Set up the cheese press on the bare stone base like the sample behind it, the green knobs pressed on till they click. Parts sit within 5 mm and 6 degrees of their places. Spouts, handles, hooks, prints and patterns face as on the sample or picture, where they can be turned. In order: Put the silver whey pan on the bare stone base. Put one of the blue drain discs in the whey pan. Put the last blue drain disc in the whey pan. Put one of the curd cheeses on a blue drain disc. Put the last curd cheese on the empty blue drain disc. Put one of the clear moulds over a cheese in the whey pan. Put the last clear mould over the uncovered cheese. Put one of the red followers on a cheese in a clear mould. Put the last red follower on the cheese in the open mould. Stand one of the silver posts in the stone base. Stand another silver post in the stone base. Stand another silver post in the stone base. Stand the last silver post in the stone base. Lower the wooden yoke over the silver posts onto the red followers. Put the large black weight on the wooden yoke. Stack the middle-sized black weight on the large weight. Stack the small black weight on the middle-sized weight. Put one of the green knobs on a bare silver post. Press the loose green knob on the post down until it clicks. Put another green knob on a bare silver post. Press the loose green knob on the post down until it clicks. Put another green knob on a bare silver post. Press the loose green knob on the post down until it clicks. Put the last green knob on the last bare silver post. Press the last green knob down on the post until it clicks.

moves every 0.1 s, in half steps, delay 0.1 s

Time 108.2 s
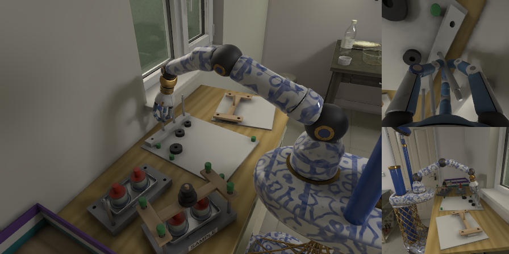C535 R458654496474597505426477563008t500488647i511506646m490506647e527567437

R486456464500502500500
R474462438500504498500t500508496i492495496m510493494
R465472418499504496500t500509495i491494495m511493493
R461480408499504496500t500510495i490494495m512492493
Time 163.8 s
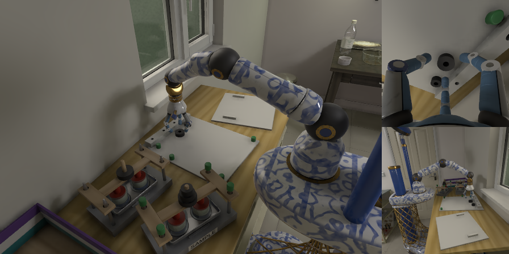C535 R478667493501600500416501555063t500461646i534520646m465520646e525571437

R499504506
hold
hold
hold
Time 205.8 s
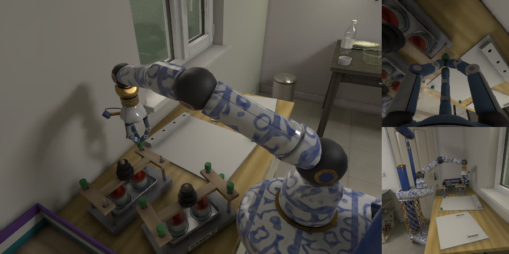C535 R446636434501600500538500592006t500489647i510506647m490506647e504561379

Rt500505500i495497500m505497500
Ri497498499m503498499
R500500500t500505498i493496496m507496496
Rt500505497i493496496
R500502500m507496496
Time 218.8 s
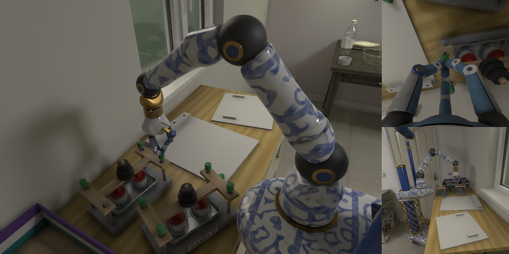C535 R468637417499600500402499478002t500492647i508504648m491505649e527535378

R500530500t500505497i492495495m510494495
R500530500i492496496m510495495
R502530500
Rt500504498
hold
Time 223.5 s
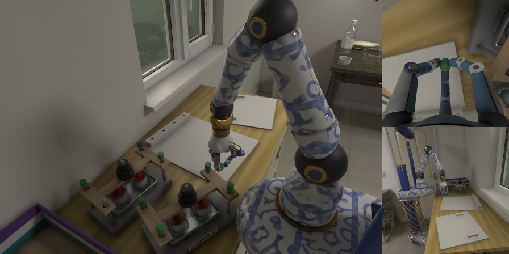C535 R521658422499600500402499482017t500482646i515508646m487507646e543528386

R447432492
R431454487500502498500
R416470480e473508480
R406480474500502500500
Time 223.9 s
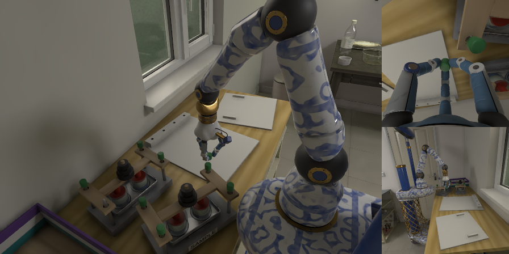C535 R508644419500600500402500482017t500482646i515508646m487507646e547524377

R402482467
R402482465500502502500
R403482461
R406482458
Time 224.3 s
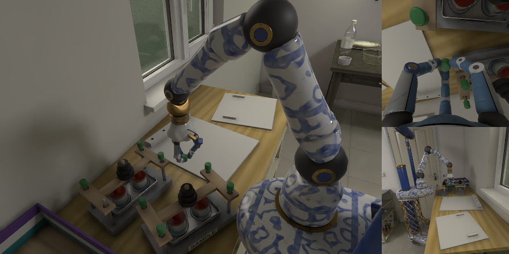C535 R486640412500600501401500484017t500482646i515508646m487507646e539527374

R409482453
R410484449500502502500
R412484446
R415484443
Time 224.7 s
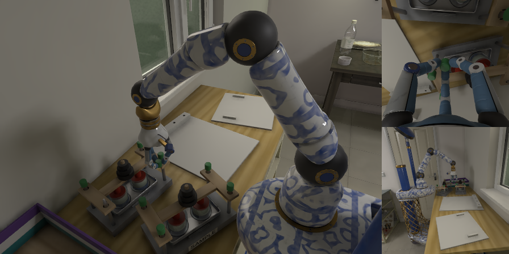C535 R466636401500600501401500485017t500482646i515508646m487507646e530532370

R418486439498502500500
R419488434
R421490432500502502500t500509496i491494495m509494495
R425494431e458538467
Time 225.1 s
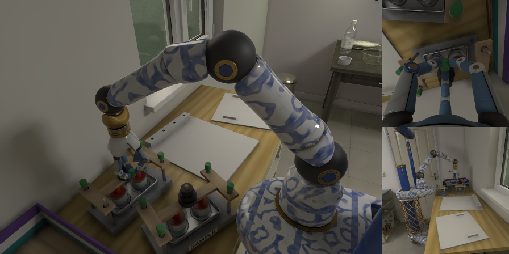C535 R447633387501600500401501486017t500482646i515508646m487507646e520539366

R431502432
R438510434
R458518452
R478522474
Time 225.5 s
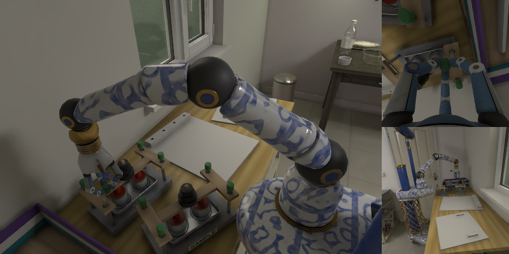C535 R432634372500600501401500486017t500482646i515508646m487507646e510549359

R491514490
R497504497
hold
hold
R500500502
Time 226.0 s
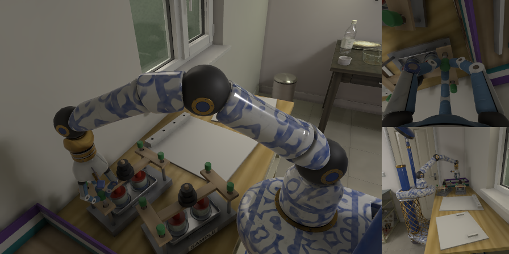C535 R431637370500600500401500486017t500482646i515508646m487507646e508552358

R500502502500502500500
R502504502
R502506500
R502506500
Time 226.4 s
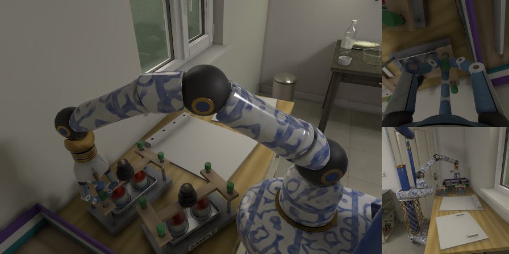C535 R431638370500600500401500487017t500482646i515508646m487507646e508552358

R500508500
R500508500
R500508500
R502510500
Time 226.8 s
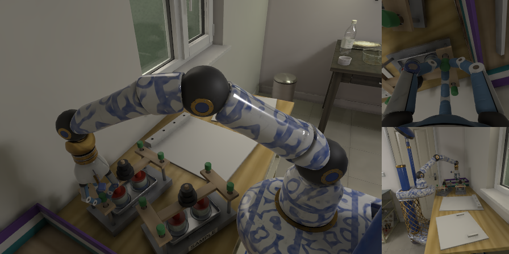C535 R431639370500600500401500487017t500482646i515508646m487507646e507552358

R502510500
R500508500
Rt500508496i493494497m507495497
R500502502t500506497i495495498m505496498
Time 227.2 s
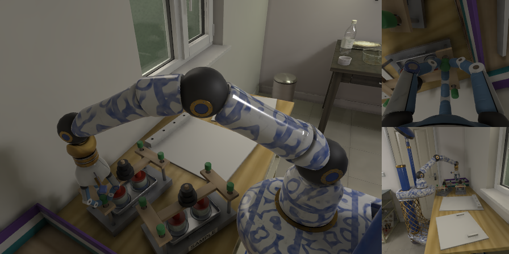C535 R431641370500600500401500487017t500482646i515508646m487507646e507553358

Rt500507497i495495497m506495497
R500502500i493494496m507495496
Rt500506497i494495497m506496497
Rt500502499i498499499m502499499
Rt500499500i501500500m499500500
Rt500499500i501501500m499501500
R500502500500502500500t500498500i502501500m498501500
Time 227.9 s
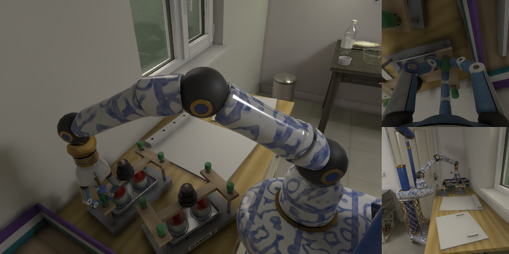C535 R431641370500600500401500487019t500482646i516509646m486508647e507553358

Rt500498500i502501500m498501500
R500496500
R502478498m497502500
R503464497500498500500
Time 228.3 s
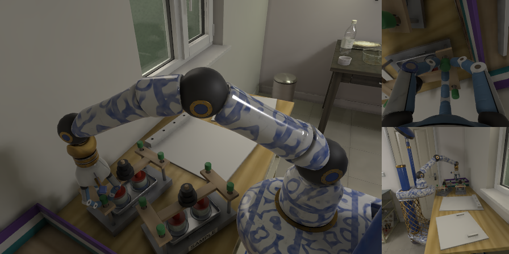C535 R431641370500600500401500488023t500479646i518510646m484509647e507553358

R503474497
hold
hold
hold
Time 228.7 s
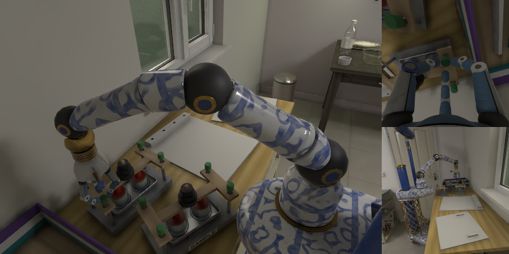C535 R431636369500600500401500487025t500479646i518510646m482510647e508551358

Rt500502500i498499500m503499500
Rt500504501i496498500m505497500
R498500502
Rt500504500i496498500m505497500
Rt500506500i496498500m505497500
Ri496498500m505497500
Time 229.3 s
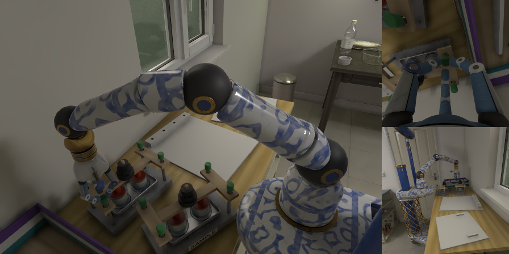C535 R431637370500600500401500487017t500483647i514508646m486508647e508551358

Rt500505500i496498500m505497500
Rt500505500i496497500m505497500
Rt500505500i496497500m505497500
Rt500505500i496497500m505497499
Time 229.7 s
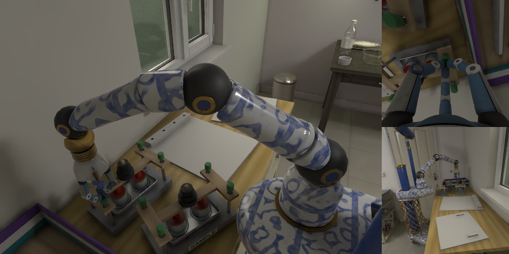C535 R431637370500600500401500487005t500489647i510506647m492505647e508551358

Rt500505500i495498500
Rt500502499i498499499
R500502500t500505497i494497497m507496496
Rt500506497
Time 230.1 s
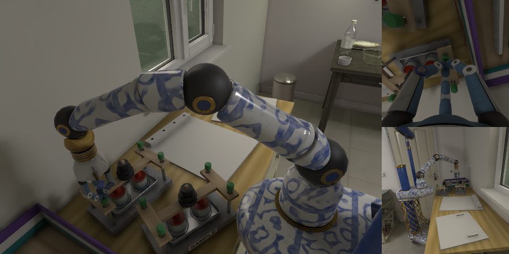C535 R431637370500600500401500487000t500492648i508504647m494504648e508551358

R500502500
Ri494497497
R502504500
R502508500
R500514500t500506497i493496496m508495496
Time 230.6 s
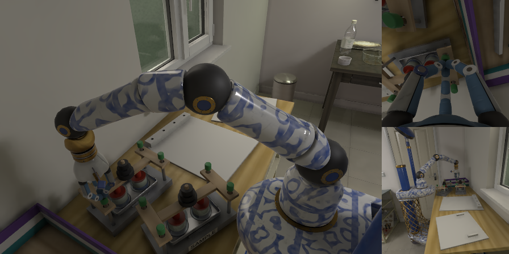C535 R431637370500600500401500487000t500493647i507504647m495504647e508551358

R500520500t500510495i489493493m512492493
R500526500t500511494i487493492m513491491
R500530500m513491492
R500532500
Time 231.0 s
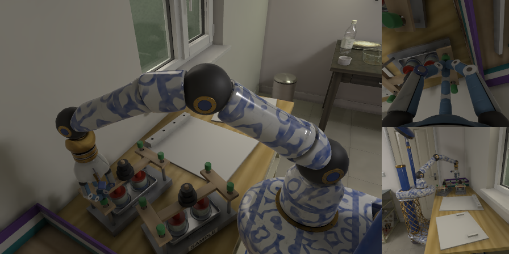C535 R431637370499600500401499487000t500494647i507504647m495504647e508551358

hold
R500532500
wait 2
R504498499500500500500t500506496i491495494m509493494
R512464499t500492500i504502499m496501499
